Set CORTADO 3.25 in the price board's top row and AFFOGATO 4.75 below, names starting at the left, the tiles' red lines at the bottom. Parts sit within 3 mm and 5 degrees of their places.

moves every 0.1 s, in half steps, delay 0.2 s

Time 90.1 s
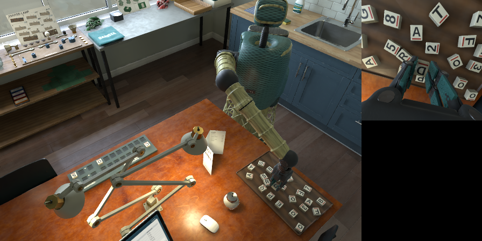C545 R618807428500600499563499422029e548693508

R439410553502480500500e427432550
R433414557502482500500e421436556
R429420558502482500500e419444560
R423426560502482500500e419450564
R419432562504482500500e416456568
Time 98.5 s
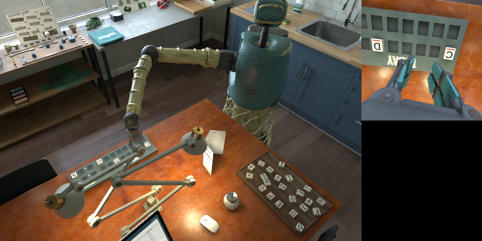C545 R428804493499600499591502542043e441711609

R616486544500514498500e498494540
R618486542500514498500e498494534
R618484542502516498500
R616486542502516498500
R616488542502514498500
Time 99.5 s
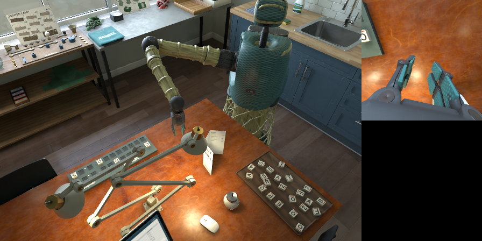C545 R491796517500600499599501516043e442705621

R621484530502514498500e517462449
R623486524502514498500e521460433
R623490520500516498500e530454421
R626490512500516498500e539450406
R626490506502514498500e550450392
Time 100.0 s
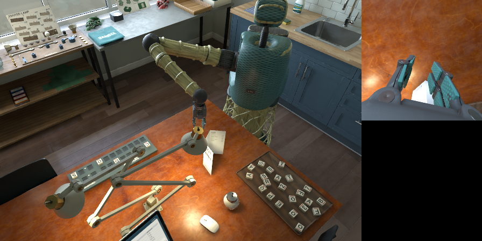C545 R524792526499600499600501502043e447694605

R626494494502514498500e560452381
R625500482500514498500e571458373
R622504468500514498500e581466368
R618508456500514498500e587474370
R613514442500514496500e590486378
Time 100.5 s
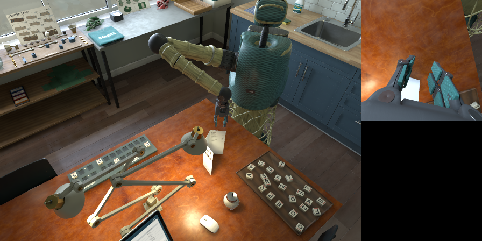C545 R558791525499600500599501488043e466680571

R604518431500514496500e590498388
R596522423498514498500e587510396
R591526415498514498500e585518402
R587530410498514498500e583526410
R579534406498516498500e580532418
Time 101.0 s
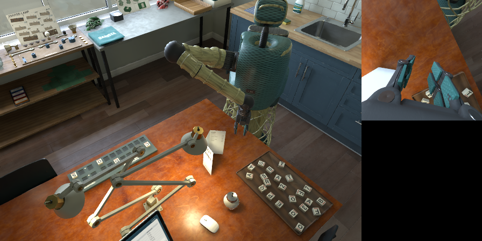C545 R586796507499600500597501474043e491680540

R571540404498516498500e576538426
R565544403498514498500e574542432
R552546415498514498500e563544443
R540544430498514500500e548540456
R527538447498512500500
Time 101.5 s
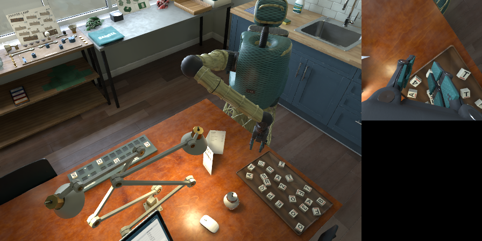C545 R606806482500600501592501461043e512690521

R516532463498510500500
R509524478498508498500
R505516490498506498500
R502510498
R502506500
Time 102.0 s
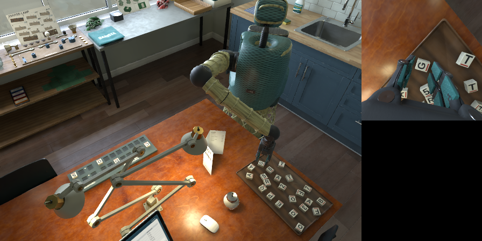C545 R611815471500600501588500452043e518696515

hold
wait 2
R500500500
hold
R498502500
hold
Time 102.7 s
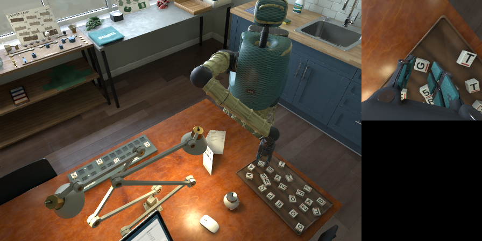C545 R611816471500600500587500451043e518696515

hold
hold
R502508502
R502516502e502512494
R502520500e500514494
R500518500e504510494
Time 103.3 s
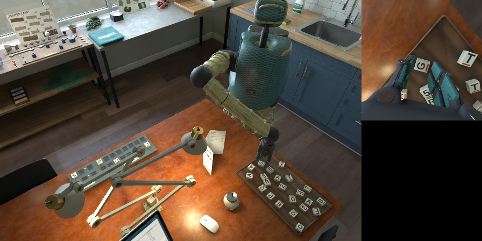C545 R611817471500600500587500451043e519698514

R500512500e502506496
R500506500e500504498
Re500502500
hold
hold
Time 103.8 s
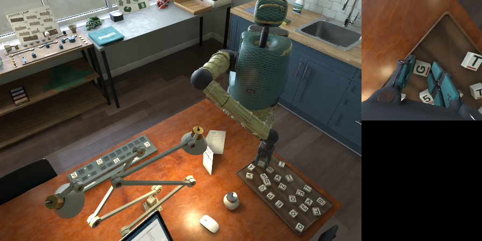C545 R611821471500600500587500451043e519699513

hold
R500500500500500500479
hold
hold
hold
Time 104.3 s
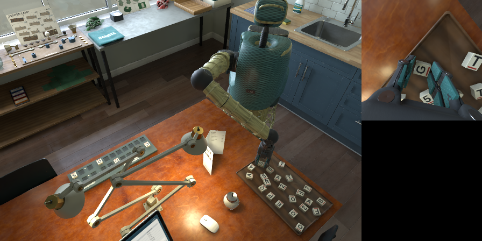C545 R611821471500600500587500451036e519699513

R502498500
R502488500
R500476502
R496462508500492500500e487480513
R491452516500484500500e477476519
R478444533500476500500e464470530
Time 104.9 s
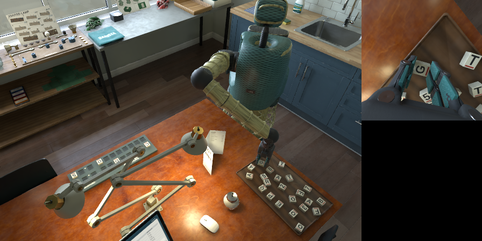C545 R611817471500600500588500452035e518696515

R467438550500468500500e450462541
R454436570500466500500e439460553
R444438581502466502500e427460564
R437444587502466500500e420468572
R431450587502466500500e416472578
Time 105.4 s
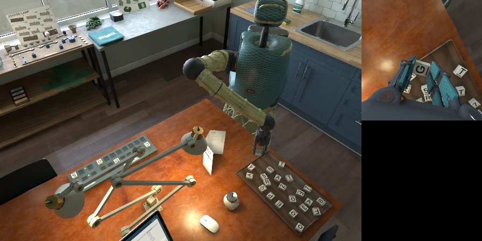C545 R602801485500600499597499477035e503686528

R423458586502466502500e414480582
R420464584502466502500e411490590
R414468578502466500500e409498599
R406472571504466500500e408506607
R397478563502466502500e410516614
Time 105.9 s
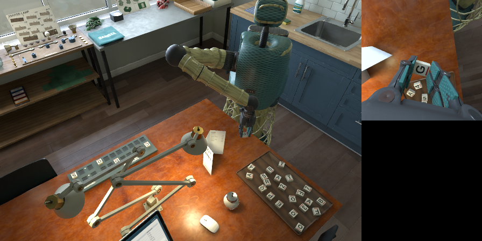C545 R582789508501600498599500510035e478681553

R391486554502466502500e412528620
R386494540502466502500e416540622
R380500528502466502500e426548622
R377506516502466502500e436552619
R378508506502466502500e444556611
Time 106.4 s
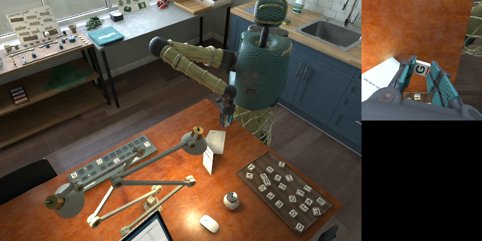C545 R552784523501600499591499542035e454690588

R378512498500466502500e457554602
R378516492500466504500e467550588
R379516486500466504500e476548573
R379518482500466502500e481544565
R379520480500466502500e485538557
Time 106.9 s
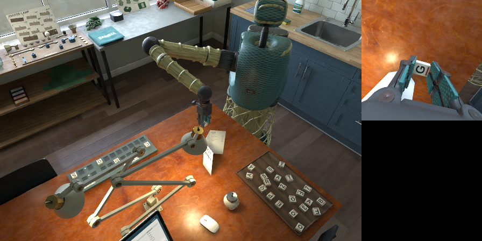C545 R519787523501600500572500569035e442705615

R379522478500468502500e490534544
R379520476500468502500e492530534
R379520476500466504500e495526524
R381520476500466504500e495522520
R381520474500466502500e498516508
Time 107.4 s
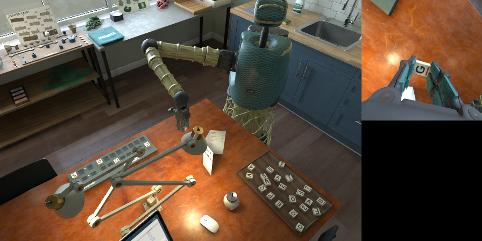C545 R486792517501600500546500589035e439715627

R379520474500466502500e498512502
R379518474500466502500e498510496
R381518474500466502500e498508492
R381518476500466502500e499508484
R379518476498466502500e499506482
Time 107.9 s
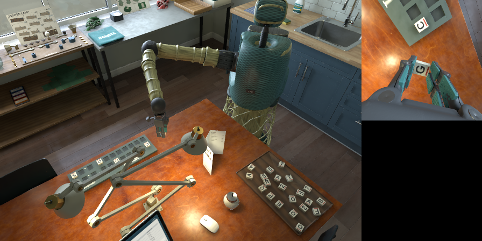C545 R453797510501600500515500599035e438718627

R379518476498466504500e499506474
R381520476500466504500e500510464
R381522474500466502500e500514456
R381524474500466502500
R385526476498466504500
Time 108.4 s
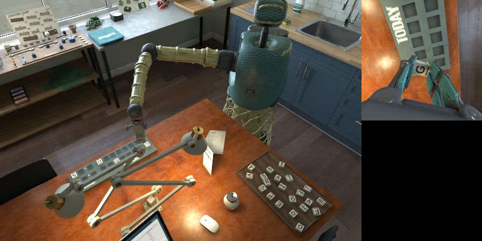C545 R420802504501600500482500598035e438721618

R399524479498466504500
R417524482500466504500
R437524485500470504500
R454522490500474502500
R472518495500480502500
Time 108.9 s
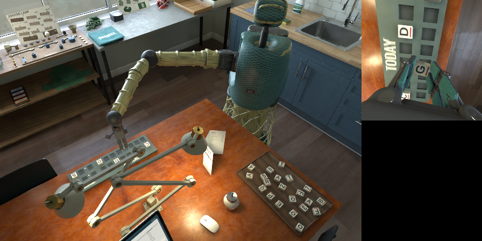C545 R393809498501600500451500587035e440724603

R486516497500488502500
R494510498500494502500
R500506498e500510502
hold
R500502500
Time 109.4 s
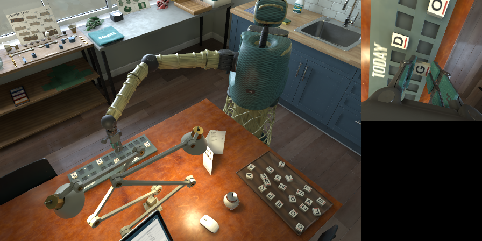C545 R387814496500600500440500580035e440727600

hold
hold
hold
hold
R502498500
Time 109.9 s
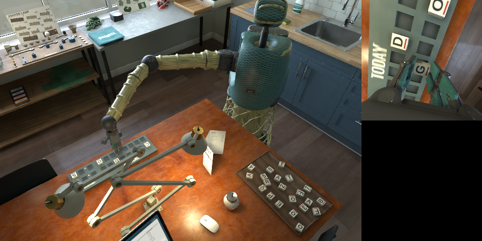C545 R387815496500600500440500580035e440728600

R504496500
hold
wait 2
R502504494
R504510492
R502510494
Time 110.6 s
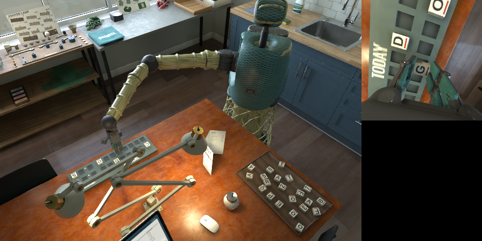C545 R387815496500600500440500580035e440728599

R500508498498500500500
R502508500
R502510500
R502510500
R502508500
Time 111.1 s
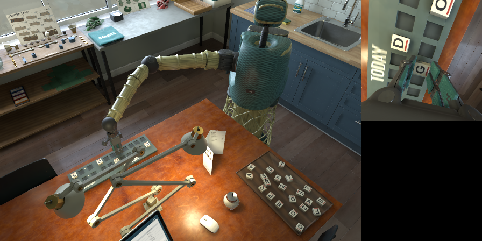C545 R387818495500600499440501580035e440729598

hold
hold
R502500500500500500510
R502500500500500500508
hold
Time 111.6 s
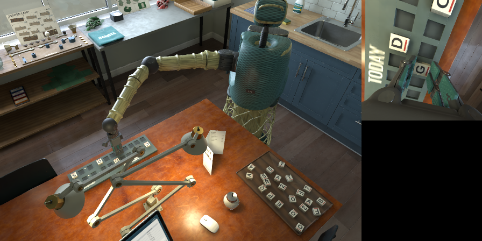C545 R387819495500600499440501580036e440729598

hold
R502494500
R502486500
R504476500
R516466499500498500500
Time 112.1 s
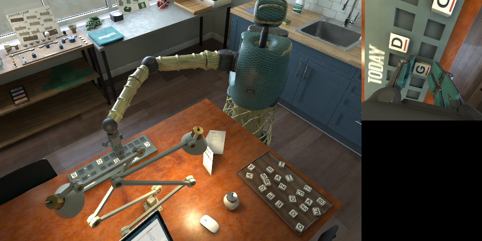C545 R387819495500600499440501580044e440729599

R534458496502496500500
R556452493502494500500
R575448490500494500500e497480528
R595448489500494500500
R607450489500492500500
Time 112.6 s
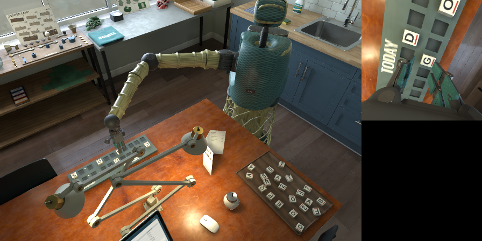C545 R397809494500600500438500578044e440723604

R615450488500492498500
R617452490500492498500e501478514
R617454490502492498500e504480508
R617456490502492498500e504480500
R617452490500492498500
